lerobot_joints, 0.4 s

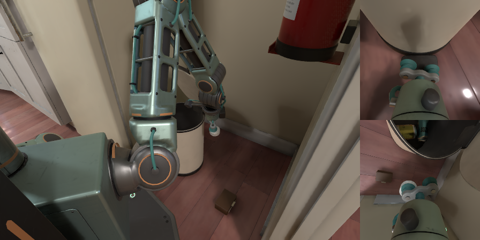R joints 149 9 -50 135 -22 3 64, 359 -499 334, 29 -18 -94, 91 -25 33, 0. L joints 65 -18 50 61 5 12 87, 431 -271 14, 20 -69 -69, -98 -20 -8, 40. Torso joints 20. Camera -238 -254 869, 77 -14 -62, -23 -97 -5
{"right_j1.pos": 149.1, "right_j2.pos": 8.6, "right_j3.pos": -50.0, "right_j4.pos": 135.3, "right_j5.pos": -22.4, "right_j6.pos": 2.6, "right_j7.pos": 64.2, "right_grip.pos": 0, "left_j1.pos": 65.2, "left_j2.pos": -17.8, "left_j3.pos": 49.8, "left_j4.pos": 60.9, "left_j5.pos": 5.1, "left_j6.pos": 12.3, "left_j7.pos": 87.0, "left_grip.pos": 100, "t1.pos": 19.6}

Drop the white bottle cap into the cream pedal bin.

{"right_j1.pos": 152.0, "right_j2.pos": -2.6, "right_j3.pos": -40.8, "right_j4.pos": 135.2, "right_j5.pos": -22.4, "right_j6.pos": -1.3, "right_j7.pos": 78.6, "right_grip.pos": 0, "left_j1.pos": 64.1, "left_j2.pos": -17.9, "left_j3.pos": 49.5, "left_j4.pos": 59.3, "left_j5.pos": 4.6, "left_j6.pos": 11.6, "left_j7.pos": 86.9, "left_grip.pos": 100, "t1.pos": 19.5}
